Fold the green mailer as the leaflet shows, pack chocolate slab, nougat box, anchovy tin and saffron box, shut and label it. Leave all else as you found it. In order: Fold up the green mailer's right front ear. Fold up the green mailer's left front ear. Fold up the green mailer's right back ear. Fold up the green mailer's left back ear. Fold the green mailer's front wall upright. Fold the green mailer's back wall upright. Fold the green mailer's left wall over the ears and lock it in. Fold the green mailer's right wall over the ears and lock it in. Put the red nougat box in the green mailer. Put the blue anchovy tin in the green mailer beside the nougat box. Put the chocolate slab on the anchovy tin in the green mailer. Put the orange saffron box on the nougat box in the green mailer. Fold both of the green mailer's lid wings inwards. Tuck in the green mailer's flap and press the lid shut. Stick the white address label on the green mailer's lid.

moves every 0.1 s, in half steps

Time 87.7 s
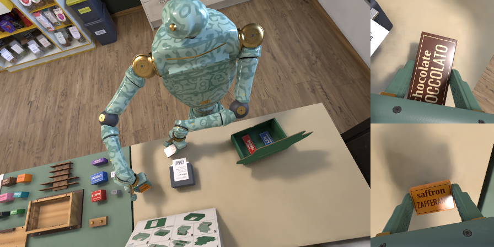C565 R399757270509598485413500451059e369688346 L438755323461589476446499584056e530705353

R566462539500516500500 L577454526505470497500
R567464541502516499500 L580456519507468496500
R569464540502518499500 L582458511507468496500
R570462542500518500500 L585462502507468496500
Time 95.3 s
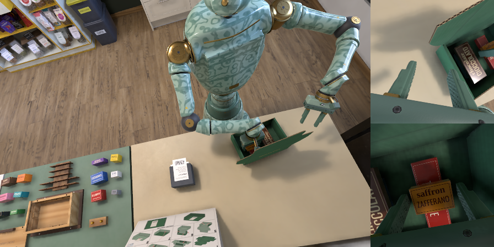C565 R545762322506599484406500466074e470701339 L607725336475581447406494534050e651680431

R500496500
R498484501
R498468504
R499450505
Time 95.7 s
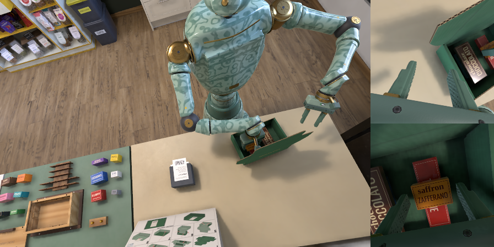C565 R545757323506599484406500466074e470699338 L607725336475581447406494534050e651680431

R499436505
R497430507
R493432504499498498476
R481442488497486495500
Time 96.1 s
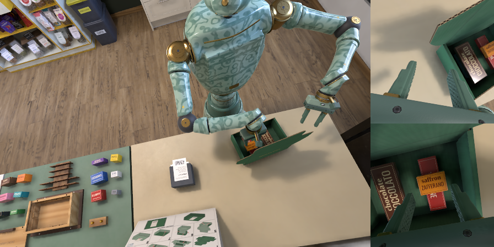C565 R544742324507598483407501464050e468692334 L607726336475581447406494534050e651680431

R467452473497476490500
R457456463495470489500
R457456463493470488500
R465466470493470488500
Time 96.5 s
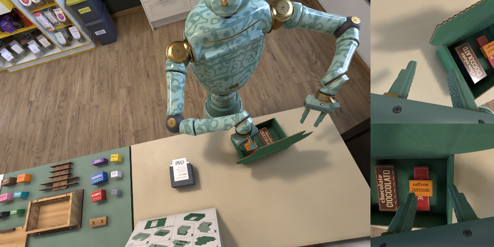C565 R536733316520596482417506445050e455689333 L607725336475581447406494534050e651680431

R479478480495472489500
R489488490497482495500
R496496498499494498500
hold
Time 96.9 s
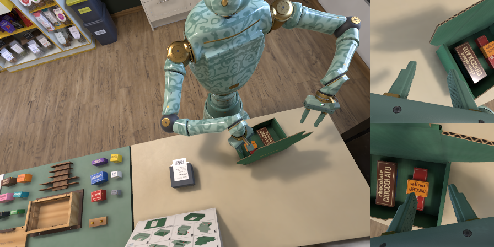C565 R534731314526595483424509436050e448689334 L607725336475581447406494534050e651680431

hold
R500498500 L498498501
R500490500e500486500 L498490501e498492501
R499474503e498464501 L498474501e497482502
R499456503e498444501 L499458503e495472503
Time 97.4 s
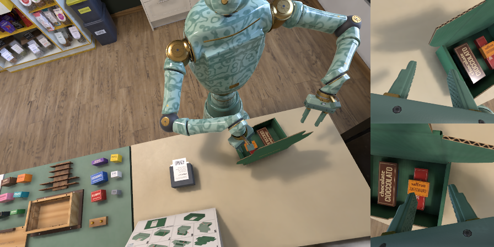C565 R534728314526595483424509436050e448686334 L607723336475581447406494534050e651678432

R499446503e497434499 L499448503e495466503
R498450501e498440501 L498450501e494464501
R499456498e499446503 L498456501e494466501
R500460500e499450503 L500458500e494466501
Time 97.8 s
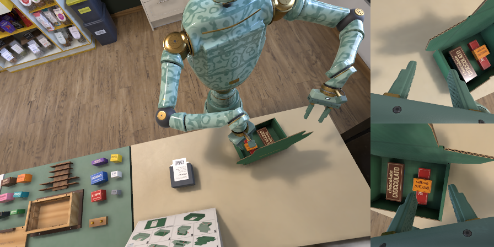C565 R534718314526595483424509436050e448673334 L607712337475581447406494534050e649670432

R501460502e500452504 L500460500e494466501
R501460502e500450504 L500460500e494466501
R498464501e500452504 L500464500e494466501
R498476501e499460505 L498476501e494474501
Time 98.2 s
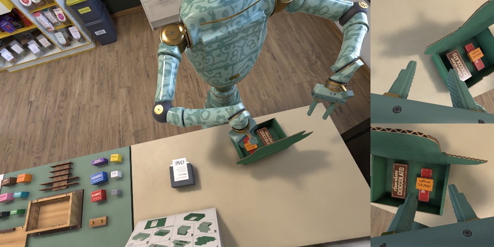C565 R534709314525595483424509436050e448662335 L607704337475581447406494534050e648663432

R500490500e499478503 Le496490500
hold
hold
hold
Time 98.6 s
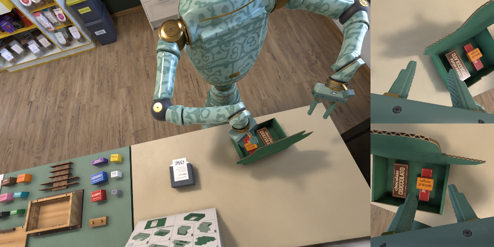C565 R534709314525595483424509436050e448659336 L607703337475581447406494534050e648662433

hold
R498492497497486495500 L500498496497516502500
R495490489493472488500 L497500488494532501500
R492488484493466485500 L494502478492538502500
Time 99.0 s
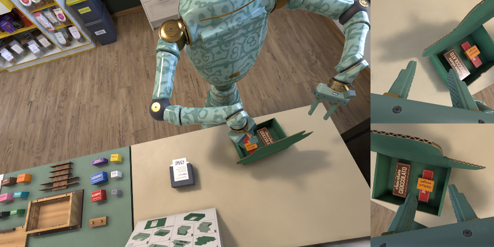C565 R533707313531594483431510428050e445660337 L607703335469580449411494544050e647662432

R490486480493464485500 L492502472493538504500
R488486477493464485500 L494502471493538504500
R487486475493466485500 L493504469490538503500
R487488475493466488500 L491506470490538503500
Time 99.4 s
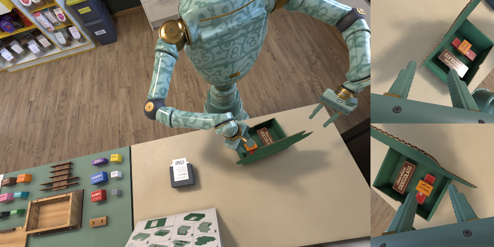C565 R532705309543589488451513414050e439662339 L606704330455577455425494566050e644665425

R487490475493466488500 L489510474492538502500
R487494475493466485500 L489512478492538502500
R484496474493464485500 L490516483492538502500
R483498473492464486500 L491514489492538502500
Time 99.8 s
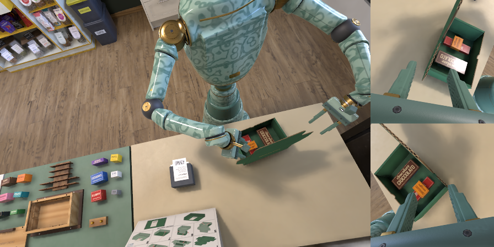C565 R528703302555583498479512403050e436664340 L603707324440573468450497587050e637668414

R484504474492466486500 L494510494492534502500
R485510476493466485500 L497504499494522501500
R486514481493466485500 L498502501
R488516484492464486500 L499500503500500500500
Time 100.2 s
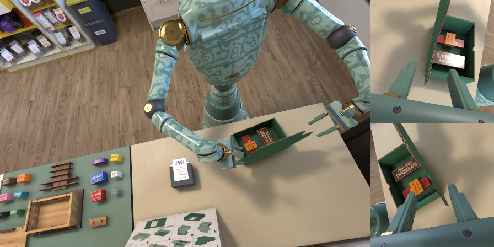C565 R525705296563577510506508400050e438667341 L602709323434571476466500594050e633669409

R488518488492464486500
R491514494492466486500
R495510496493468488500
R499506498496480493500
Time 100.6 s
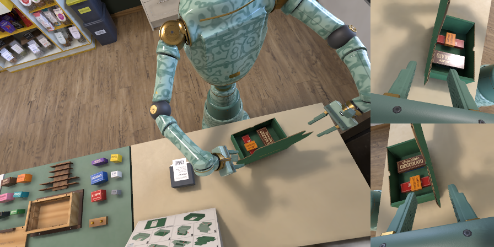C565 R524708294567572521529501404050e444670340 L602709323434571476466500594050e634669409

hold
hold
L500498500
hold
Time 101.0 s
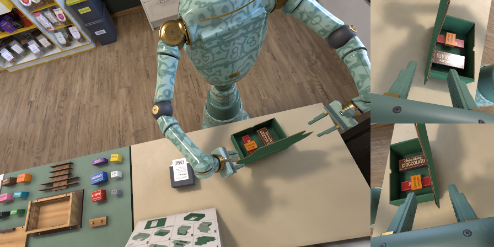C565 R524708294567571524534500406050e445670340 L603709323434571475465500594050e634669409

hold
R501520502 L497522499
R504544502 L495544499
R508562505 L492560498
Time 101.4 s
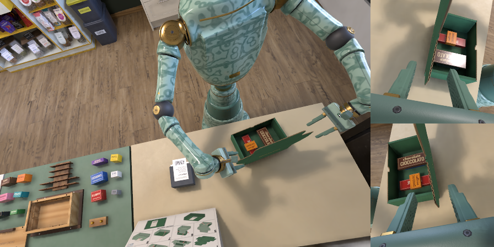C565 R524712294566571524534500406050e446672341 L602712323434571476466500594050e632671408

R509568504 L492566498
R508562505 L493560500
R507546503 L493544500
R502524503 L496522500
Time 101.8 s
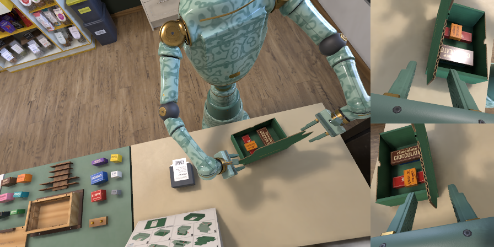C565 R526726295567571524534500406050e451677343 L600726322433571476466500594050e627676407

R501506502 L498508501
hold
R500498500500500500460 L500498500500500500460
R498498501500500500460 L500498500500500500460
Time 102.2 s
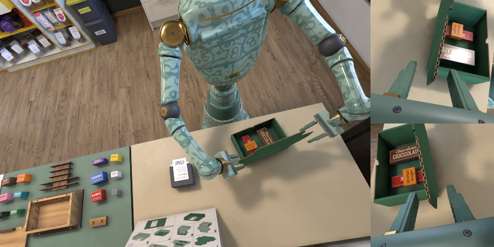C565 R526727295567571524534500406029e451677343 L600727322434571476466500594048e627676406

R500498500500500500471 L500498500500500500460
L499500503500500500483
hold
R499500503
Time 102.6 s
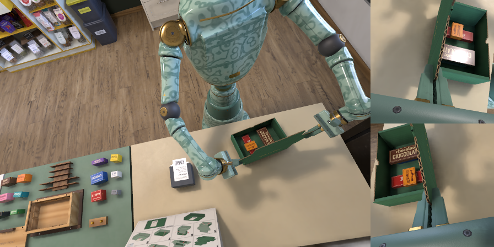C565 R526727295567571524534500406002e451677343 L600727322434571475465500594002e627677407

R499500503500502500500 L499500503500498500500
R498500508500516500500 L497500507502484499500
R497500514500530500500 L496500512502470499500
R496500516500538500500 L493500516502462499500
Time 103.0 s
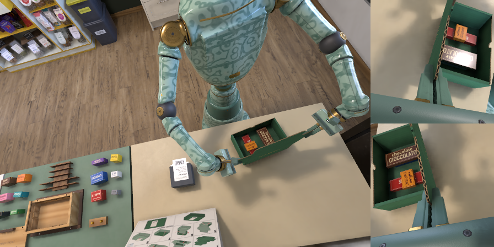C565 R525727296569571516523500403002e444679345 L600727323437571468455500589002e630678413

R499500517500538500500 L492500517502462499500e534502556
R499500517500538500500 L490502515503462501500
R499500517500538500500 L489502513503462501500
R500500516500538500500 L489502513503460501500
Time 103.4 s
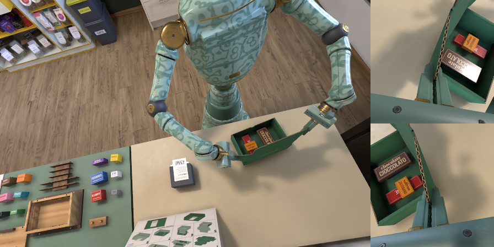C565 R525727299571571498498500400002e433681351 L598727326447571453434501575002e637679424

R502500515500538500500 L488502512503462501500
R504500514500538500500 L487504510503464501500
R504500514501538502500 L486504511503464501500
R507500515501538502500 L484504512503462501500
